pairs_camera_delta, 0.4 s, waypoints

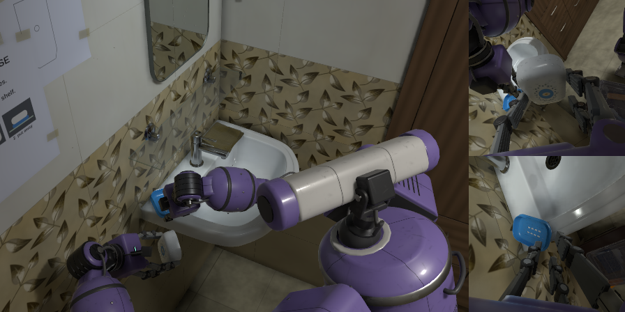R -185 166 1409, -27 35 90, 35 90 -24, 22. L -196 256 1225, 52 10 85, 34 89 -31, 76. Camera 1960, 5 -76 -64

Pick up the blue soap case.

R: position x=-8 y=+17 z=+38 | L: position x=+0 y=+0 z=+0 grip=-21
